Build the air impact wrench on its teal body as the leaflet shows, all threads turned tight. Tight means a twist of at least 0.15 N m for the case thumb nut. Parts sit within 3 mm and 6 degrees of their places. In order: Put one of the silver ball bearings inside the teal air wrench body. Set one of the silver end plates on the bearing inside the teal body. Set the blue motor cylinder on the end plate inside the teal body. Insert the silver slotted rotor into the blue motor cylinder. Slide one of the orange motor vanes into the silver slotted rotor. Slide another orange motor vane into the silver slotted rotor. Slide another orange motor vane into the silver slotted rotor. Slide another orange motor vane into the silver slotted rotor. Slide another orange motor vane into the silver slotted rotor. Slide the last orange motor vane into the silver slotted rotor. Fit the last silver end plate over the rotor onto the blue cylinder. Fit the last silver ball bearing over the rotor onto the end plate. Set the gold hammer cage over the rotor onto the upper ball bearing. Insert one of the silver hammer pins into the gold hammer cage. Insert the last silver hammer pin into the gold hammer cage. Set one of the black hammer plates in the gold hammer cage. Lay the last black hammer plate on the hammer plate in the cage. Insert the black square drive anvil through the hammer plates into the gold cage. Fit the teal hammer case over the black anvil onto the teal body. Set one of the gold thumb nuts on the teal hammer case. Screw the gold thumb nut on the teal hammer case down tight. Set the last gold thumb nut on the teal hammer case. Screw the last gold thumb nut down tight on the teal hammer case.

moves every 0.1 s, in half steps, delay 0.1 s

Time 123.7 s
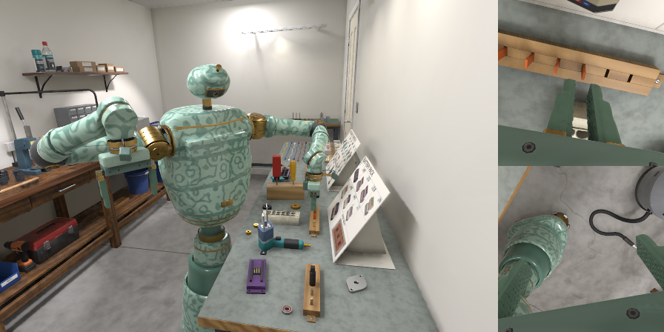C517 R421575429500600500421500438110e357547453 L564638533500600500477500403014e582566601

L498530499
L498536499
L500530500
L500518500
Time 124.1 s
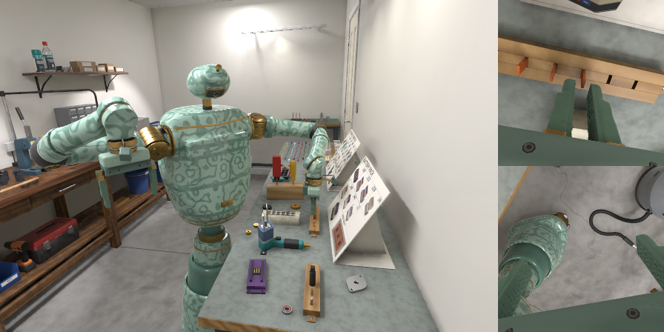C517 R421575429500600500421500438110e357547453 L564644532500600500477500403014e581568600

hold
hold
L500498500500500500486
hold
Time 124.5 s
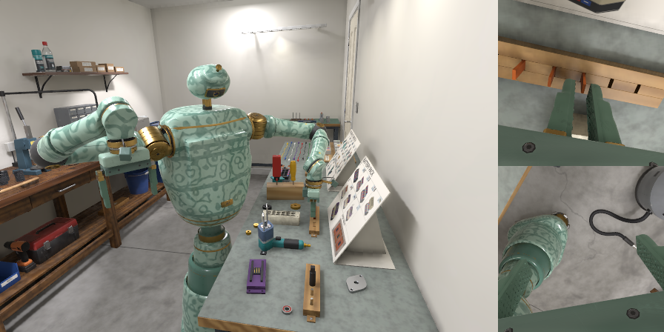C517 R421575429500600500421500438110e357547453 L564646532500600500476500403013e581569599

hold
hold
L499496502
L499484502
L500470500
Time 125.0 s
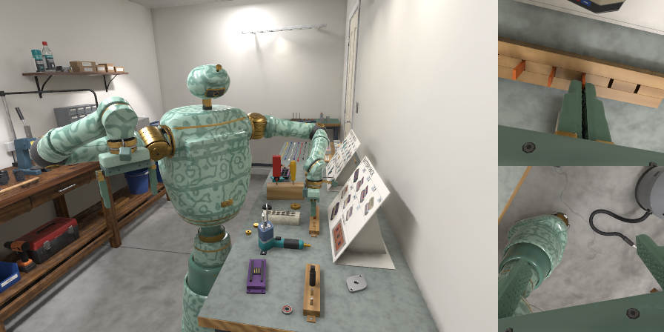C517 R421575429500600500421500438110e357547453 L564646532500600500476500403002e581569600

L500462500
L499464502
L499478502
L500492500
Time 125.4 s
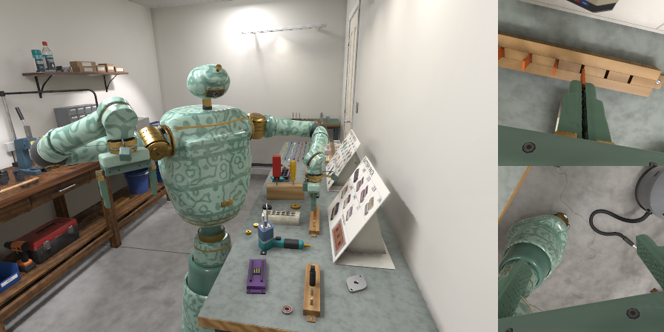C517 R421575429500600500421500438110e357547453 L564639532500600500476500403002e581566601

hold
hold
L499476502500514500500
L499450502498530499500
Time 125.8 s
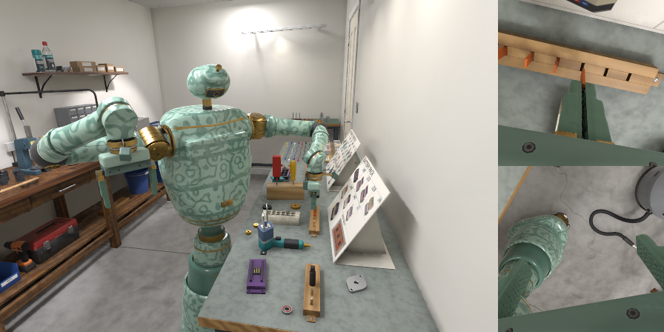C517 R421575429500600500421500438110e357547453 L564638532500600500476500403002e582566601

L495440497500536500500
L488444494500538500500
L477452484500538500500
L464460475500538500500
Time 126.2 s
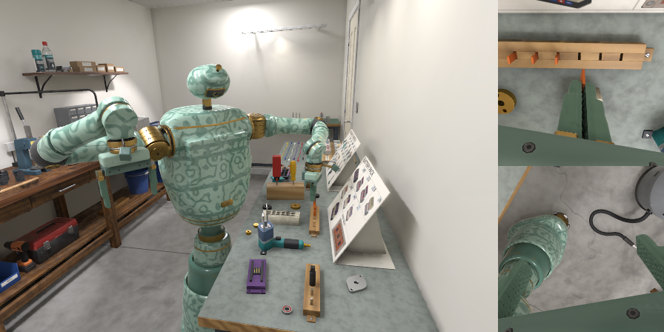C517 R421575429500600500421500438110e357547453 L563626532500600499453499411002e582562601

L455470470501538498500
L450474466500540500500
L447474464500540500500
L447474464500538500500
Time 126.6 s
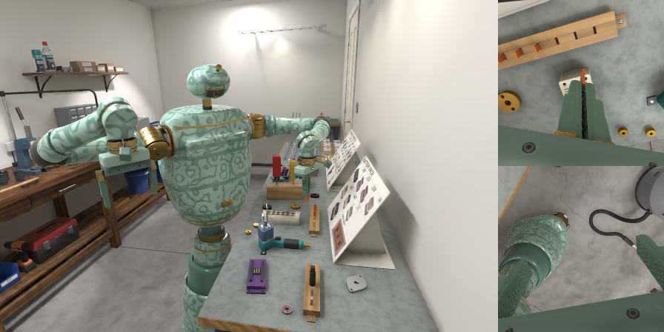C517 R421575429500600500421500438110e357547453 L554619525500600500430500429002e584561592

L447476464500538500500
L447476464500538500500
L447474464500538500500
L447474464499538502500e492482433
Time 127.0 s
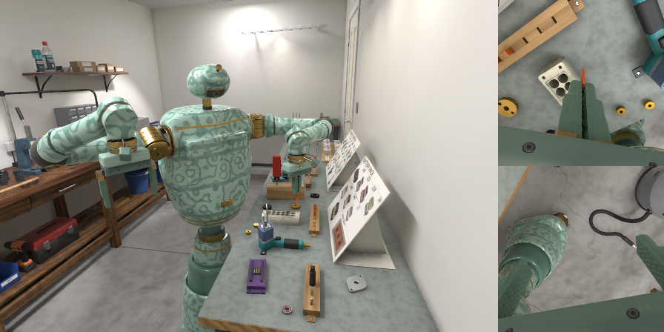C517 R421575429500600500421500438110e357547453 L543614518501600500413500452002e584559577

L447474464499540502500
L447474464500540500500
L447474464500538500500
L448476462497538501500
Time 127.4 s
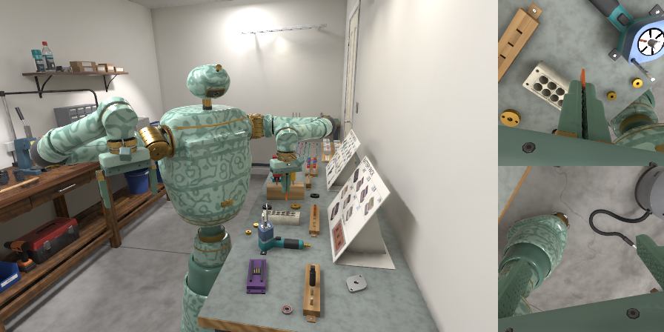C517 R421575429500600500421500438110e357547453 L531608510500600500402500479002e581555562

L447478464497538501500
L447484464500538500500
L448506465500536500500
L452532467499534502500
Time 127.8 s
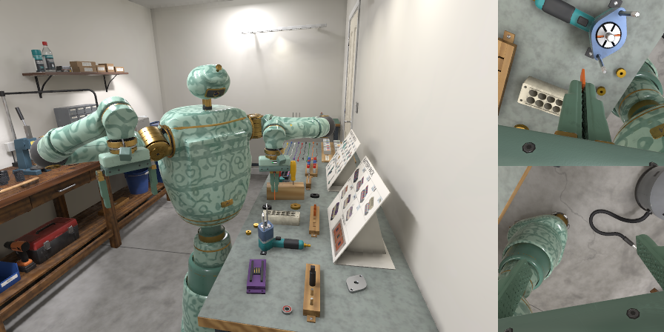C517 R421575429500600500421500438110e357547453 L520604502500600500400500507002e575553548

L471560478497520501500
L490578493497508501500
L497580501
L499564502
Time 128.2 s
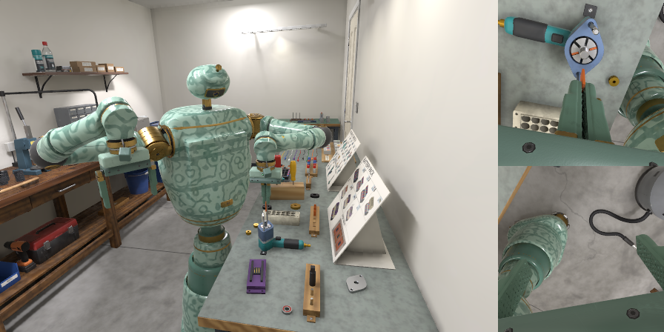C517 R421575429500600500421500438110e357547453 L513615497500600500403500524002e570564541

L500536500
hold
hold
L501500503
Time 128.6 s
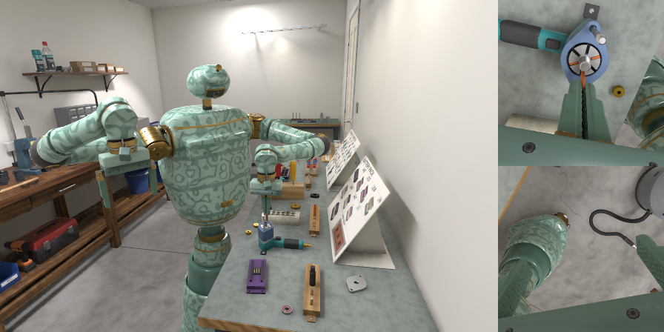C517 R421575429500600500421500438110e357547453 L513624497500600499403500524002e570571542

hold
L499506502503502499500
L499512502
L500514500501502498500
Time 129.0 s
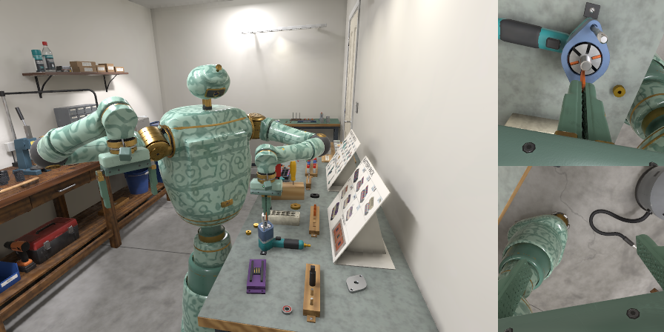C517 R421575429500600500421500438110e357547453 L513625497500600500403500524002e570571542

L502512501
L502508501
hold
hold
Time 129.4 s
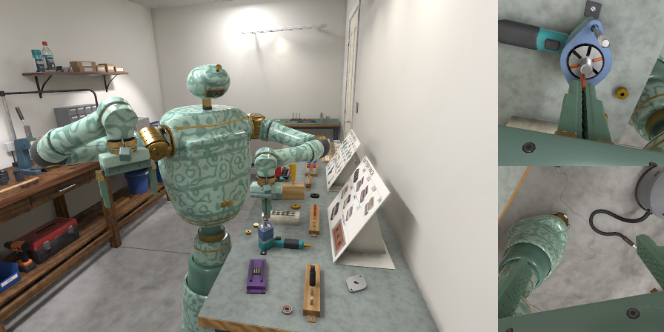C517 R421575429500600500421500438110e357547453 L513628497501600500403500525002e569573542

hold
L500512500e497520505
L500524500e495528506
L500528500
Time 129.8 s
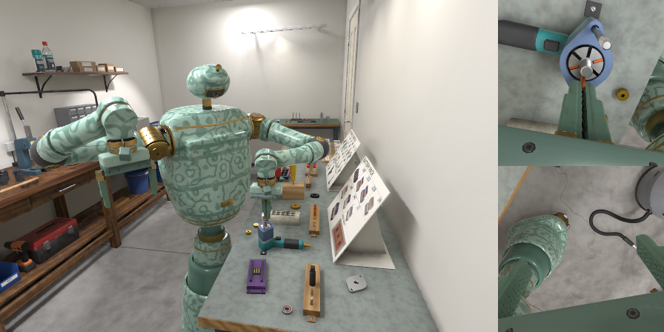C517 R421575429500600500421500438110e357547453 L513629497500600501403500525002e569575542

L500524500
L500514500
hold
hold
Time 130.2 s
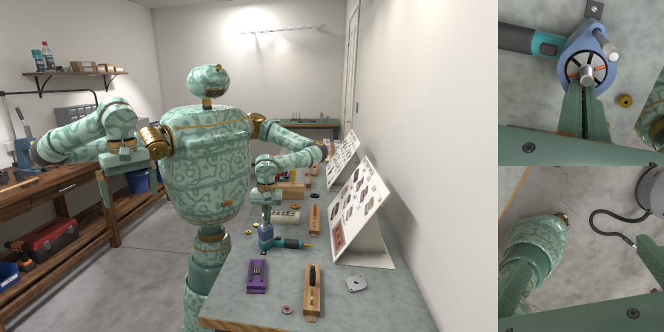C517 R421575429500600500421500438110e357547453 L513634497501600501403500525002e568579543

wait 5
L502498501500500500512
hold
hold
L500500500
L500486500
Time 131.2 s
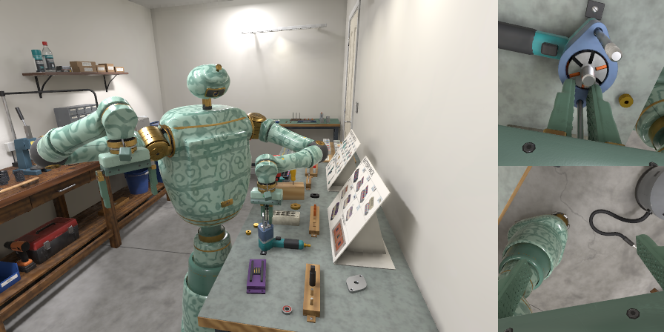C517 R421575429500600500421500438110e357547453 L513633497501600501403500525014e568579543

L499460502
L499428502
L501406503
L513410514500490500500
